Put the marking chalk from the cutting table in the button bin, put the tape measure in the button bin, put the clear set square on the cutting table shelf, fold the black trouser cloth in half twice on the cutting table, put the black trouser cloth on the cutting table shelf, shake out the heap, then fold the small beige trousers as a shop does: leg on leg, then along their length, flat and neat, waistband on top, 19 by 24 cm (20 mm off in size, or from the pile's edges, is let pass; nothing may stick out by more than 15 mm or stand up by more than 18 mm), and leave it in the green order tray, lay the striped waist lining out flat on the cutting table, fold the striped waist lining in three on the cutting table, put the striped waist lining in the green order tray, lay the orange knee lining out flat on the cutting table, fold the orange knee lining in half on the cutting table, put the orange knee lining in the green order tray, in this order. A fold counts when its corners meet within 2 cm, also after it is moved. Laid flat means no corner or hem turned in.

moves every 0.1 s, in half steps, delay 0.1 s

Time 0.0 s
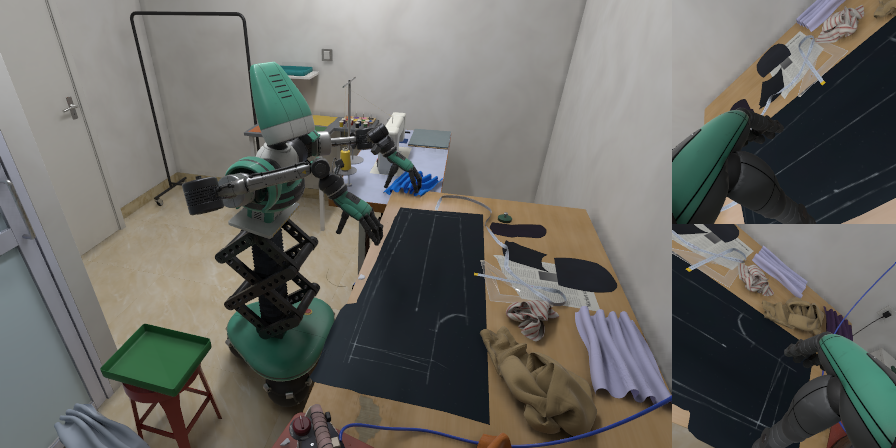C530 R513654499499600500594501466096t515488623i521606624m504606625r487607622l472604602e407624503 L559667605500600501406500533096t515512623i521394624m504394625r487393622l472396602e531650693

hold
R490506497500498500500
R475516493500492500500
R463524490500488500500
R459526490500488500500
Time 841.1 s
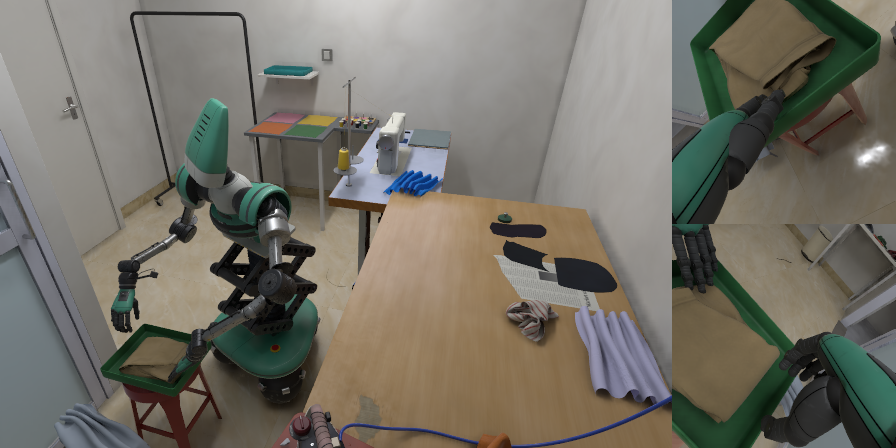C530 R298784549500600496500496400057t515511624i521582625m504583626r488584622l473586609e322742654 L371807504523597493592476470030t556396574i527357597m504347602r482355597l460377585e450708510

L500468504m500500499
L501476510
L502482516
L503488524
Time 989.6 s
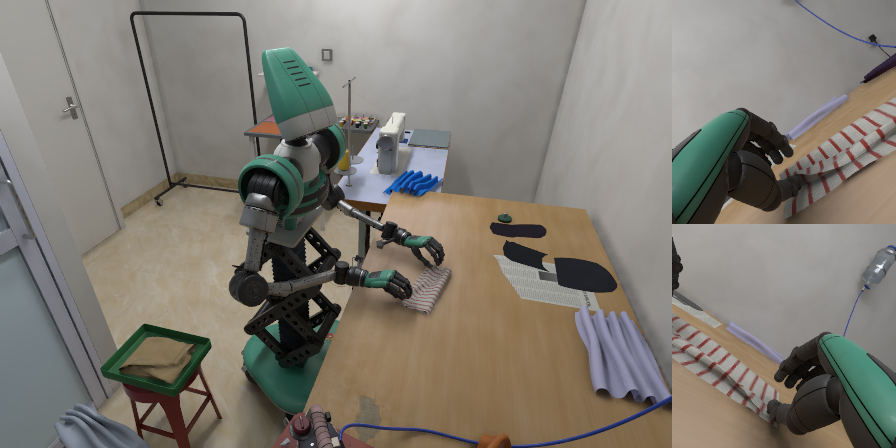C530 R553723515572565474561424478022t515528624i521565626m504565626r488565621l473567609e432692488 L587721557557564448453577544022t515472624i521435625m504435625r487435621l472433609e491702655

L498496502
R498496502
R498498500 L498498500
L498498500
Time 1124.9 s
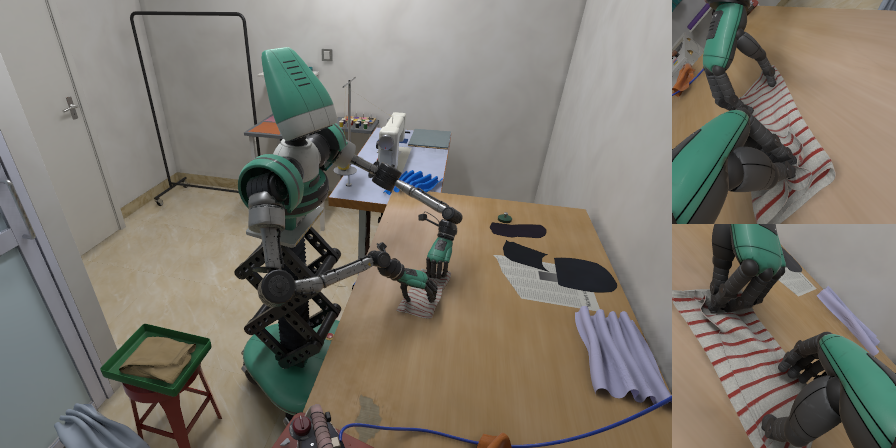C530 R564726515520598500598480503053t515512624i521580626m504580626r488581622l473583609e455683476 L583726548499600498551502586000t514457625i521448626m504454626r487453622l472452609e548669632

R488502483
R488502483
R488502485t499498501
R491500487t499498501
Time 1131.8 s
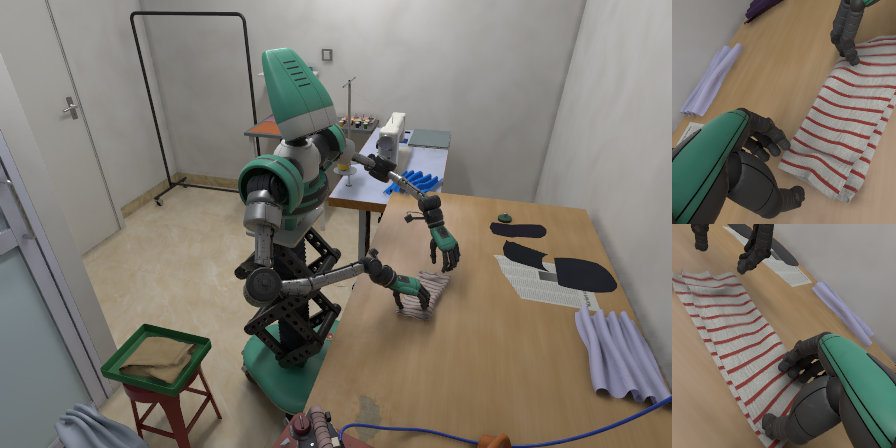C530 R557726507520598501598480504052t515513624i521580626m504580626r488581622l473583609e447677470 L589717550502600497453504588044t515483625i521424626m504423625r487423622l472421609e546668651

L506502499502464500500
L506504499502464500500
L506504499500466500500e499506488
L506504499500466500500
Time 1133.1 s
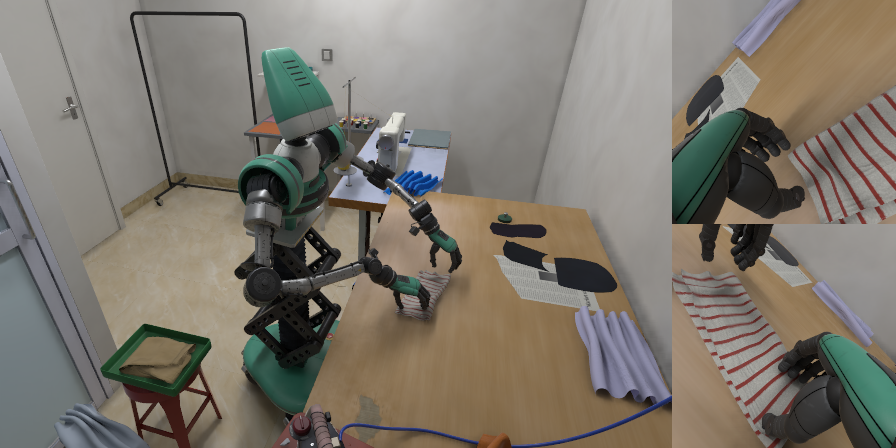C530 R557726507520598501598480504052t515513625i521580626m504580626r488581622l473583609e447677470 L593719550503600499414503551044t515483625i521424626m504423625r487423622l472421609e544673645

L489506493500490500500
L487508491500488500500
Rt500498500 L489512493500490502500
Rt500498499 L493516495500492502500
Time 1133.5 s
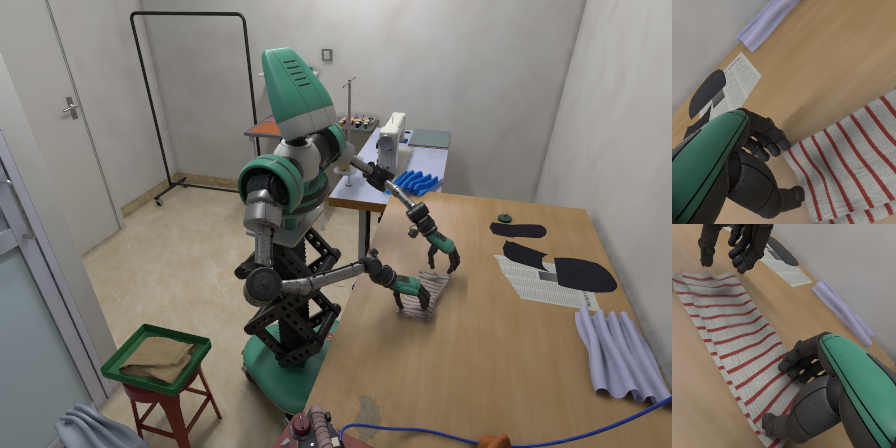C530 R557726507520598501598480504052t515513625i521580626m504580626r488581622l473583609e447677470 L590720549503600499411503545044t515483625i521424626m504423625r487423622l472421609e543675643

L496518498
L498518500
L500514500
L500510498
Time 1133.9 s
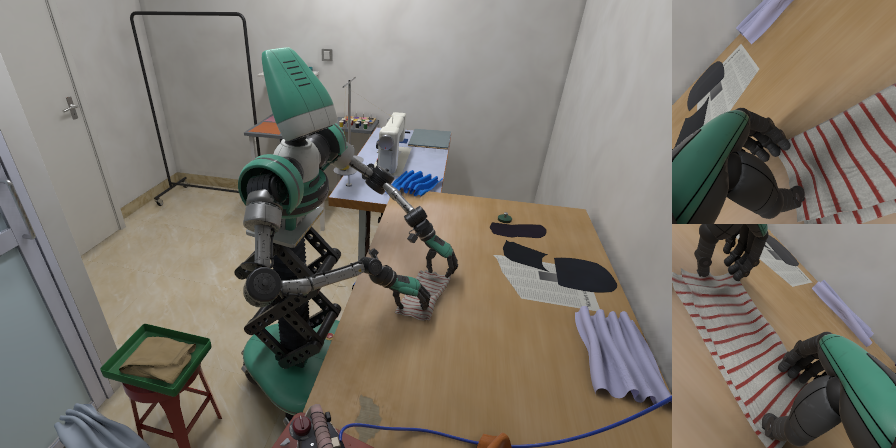C530 R557726507520598501598480504052t515513624i521580626m504580626r488581622l473583609e447677470 L589723548502600499409502542044t515483625i521424626m504423625r487423622l472421609e542677642

L500506500
hold
Rt500499501
hold
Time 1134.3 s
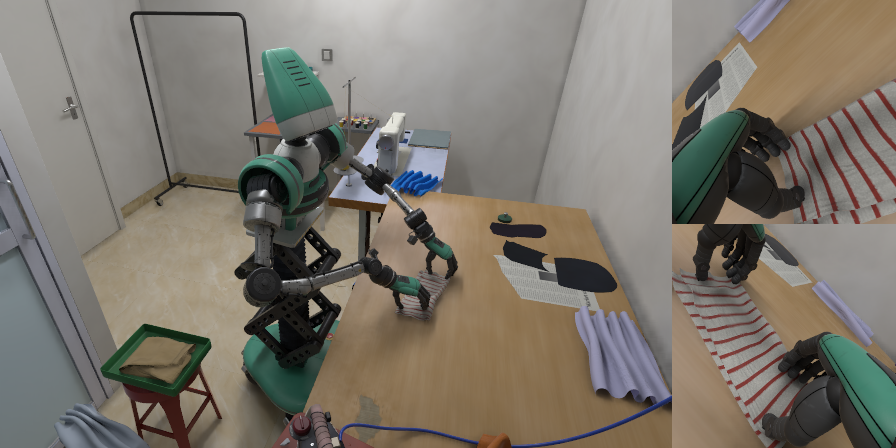C530 R557726507520598501598480504052t515513624i521580626m504580626r488581622l473583609e447677470 L590725548502600499409502542044t515483625i521424626m504423625r487423622l472421609e542677642

hold
hold
L500502500
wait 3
L500502498
hold
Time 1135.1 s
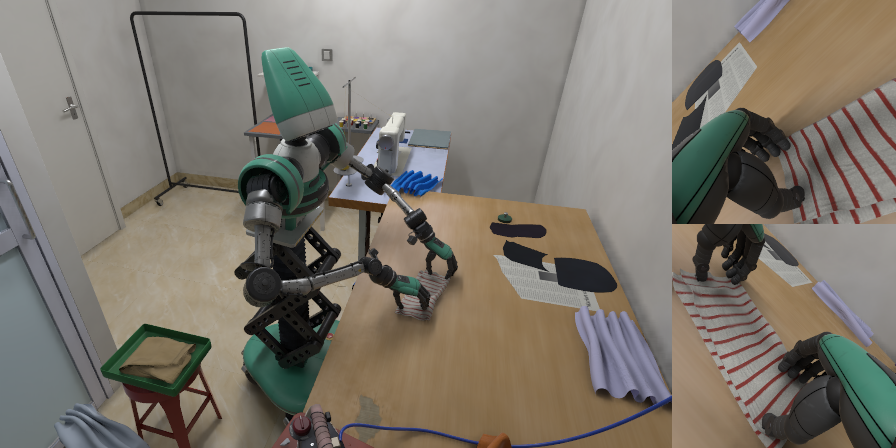C530 R557726507520598501598480504052t515513624i521580626m504580626r488581622l473583609e447677470 L589725548502600499409502542044t515483625i521424626m504423625r487423622l472421609e542677642

L500502500
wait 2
Li501500500
hold
L500502500i501499500m501500501
Li500499500
L500502500
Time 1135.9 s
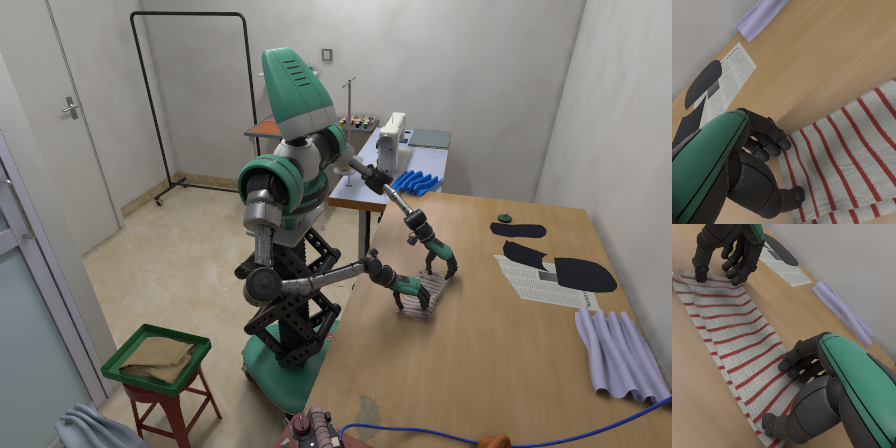C530 R557726507520598501598480504052t515513624i521580626m504580626r488581622l473583609e447677470 L589726548502600499409502542045t515483625i522423625m505423626r487423622l472421609e542677641

hold
hold
Li499500500m499499500
L502504500
hold
hold
Lm500500499
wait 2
L500502500i501499500
L500504500
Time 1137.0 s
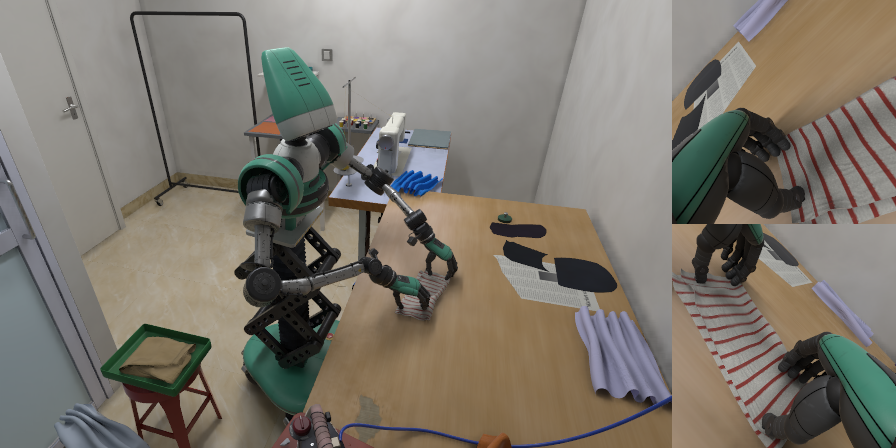C530 R557726507520598501598480504052t515513624i521580626m504580626r488581622l473583609e447677470 L590726548502600499409502542045t515483625i521423625m504423625r487423622l472421609e542677641

hold
hold
L500502500t501499500
Rt500498500
hold
hold
Lt499511500
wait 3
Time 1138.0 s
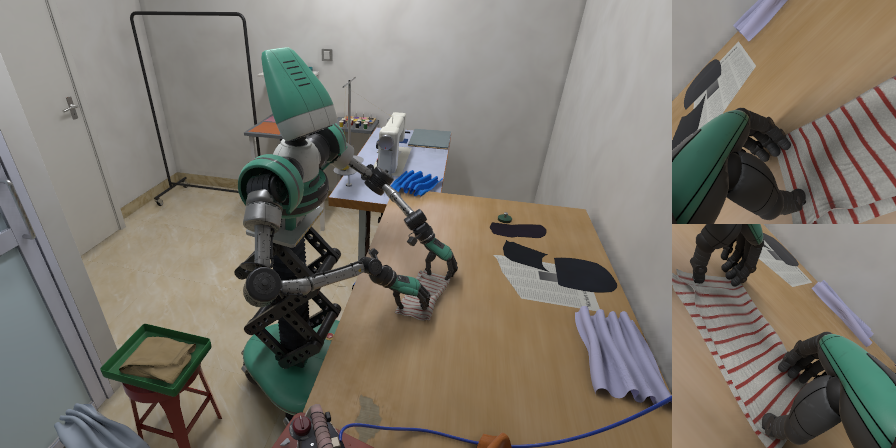C530 R557726507520598501598480504052t515513624i521580626m504580626r488581622l473583609e447677470 L590726548502600499409502542049t514488625i521424625m504423625r487423622l472421609e542678641

hold
hold
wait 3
R500488500 L500486500
R500474502 L500472500
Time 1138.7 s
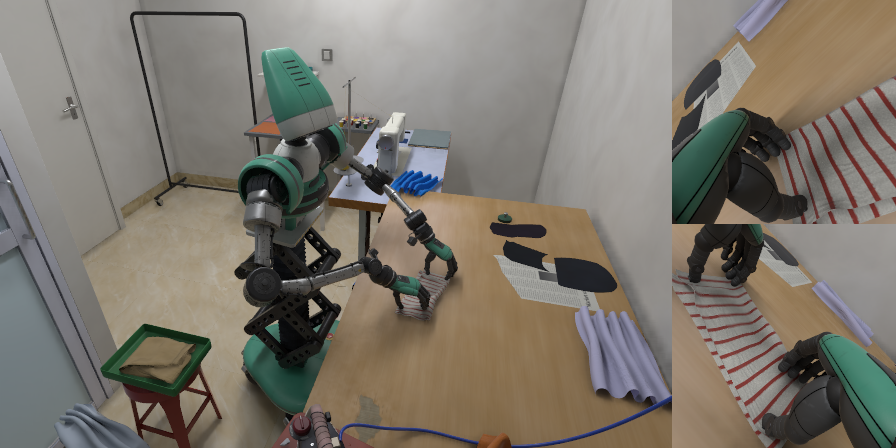C530 R557726507520598501598480504052t515513624i521580626m504580626r488581622l473583609e447677470 L590726548502600499409502542053t514492625i521424625m504423625r487423622l472421609e542678641

R502466500500500502500t501500500 L502464500e512484503
R500468500t500501500 L500466500
R500480500 L500476500
hold
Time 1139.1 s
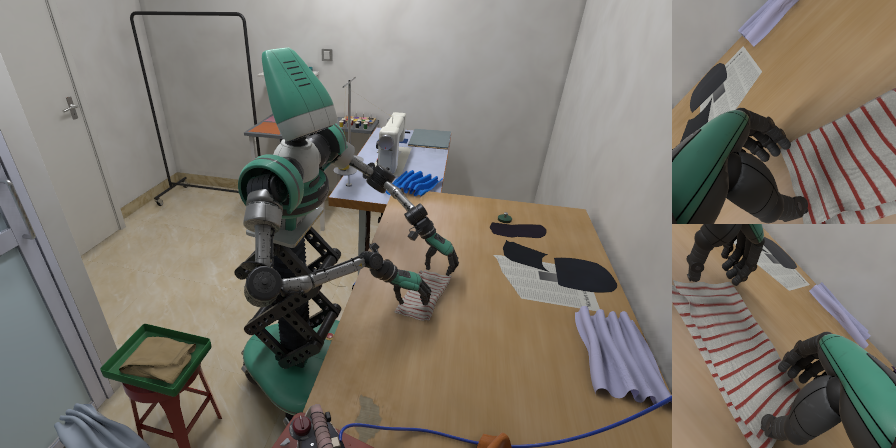C530 R557721507519598501598481504053t515512624i521580626m504580626r488581622l473583609e447675468 L590721548502600499409502542055t514494625i521423625m504423625r487423622l472421609e544675642

R500498502
hold
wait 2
R510500495500506504500t500505500i500495500m500494500r500495500l500496500 L504498498500506500500t501494500i500504500m500504501r500503500l500504500
R521498490501514508500 L510498495500512500500t501488500
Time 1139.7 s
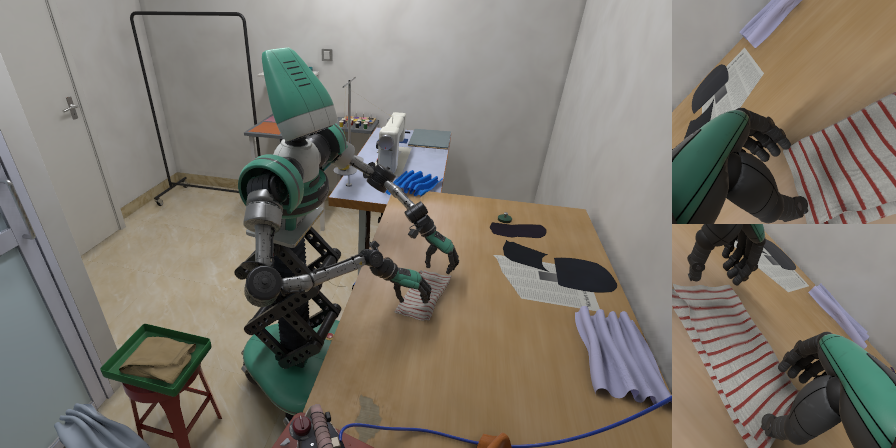C530 R557719507519598501598481504053t515513624i521580626m504580626r488581622l473583609e447675468 L590719548502600499409502542056t514494625i521423625m504423625r487423622l472421609e544675642

R535498484501520510500t500505500i500495500r500495499l500496500 L517496492500518500500t501488500m500503500r500503500
R542498479501524514500t500505500i500496500m500497500r500497499l500496500 L523496492500524500500t501496500i500503500m500502500
R546500479502528516500t500506499i500495499m500498499r500498500 L525494489500526500500t501487498i499508499m500504499
R546498479502528516500t500501500i500499500m500499500l500499500 L523494490500526500500t500497500i499500500m500499500
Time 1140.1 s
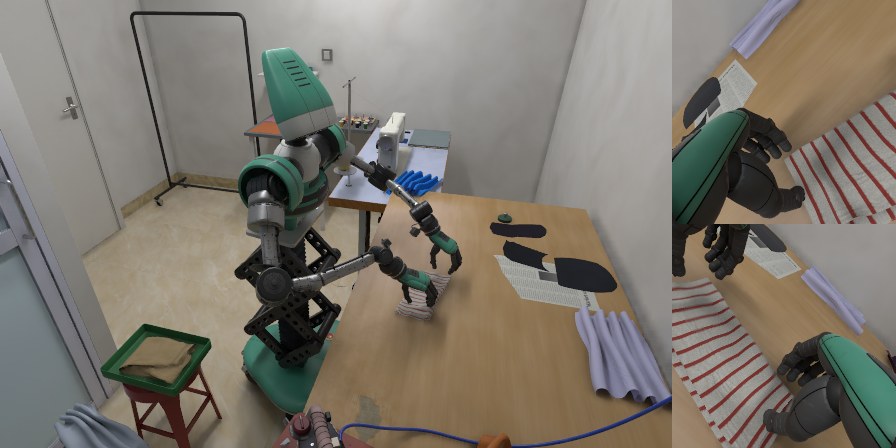C530 R563719504511599500599489491041t515518625i521574626m504574626r488575621l473578609e456678472 L593718546502600499415502553041t515483625i521427625m504427625r487426622l472424609e545673642

R537498484501522512500t500501500l500499500 L519496492500520500500t500490498i500503499m500501499
R527498487501516508500t500499500i500501500 L514496495500514498500t500503500i500496500m500498500
R513500493498508504500 L506496497500508498500t500502500
L500498498
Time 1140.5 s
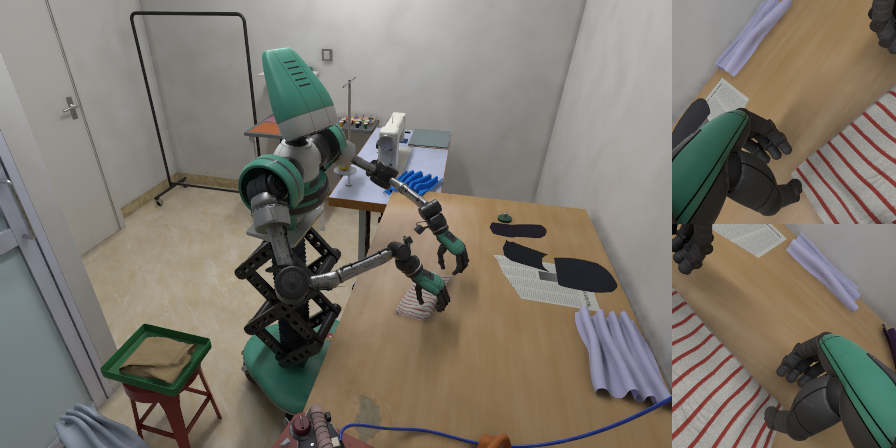C530 R571719501503600500597498475038t515521624i521573626m504573626r488574622l473576609e467680476 L597718545501600499424502565031t515476624i521430625m504428625r487426622l472424609e547671641

hold
hold
hold
hold
R498502504500498500500t500501500m500499500r500497500l500497500 L500502500500504502500i500499500r500503500l500503500
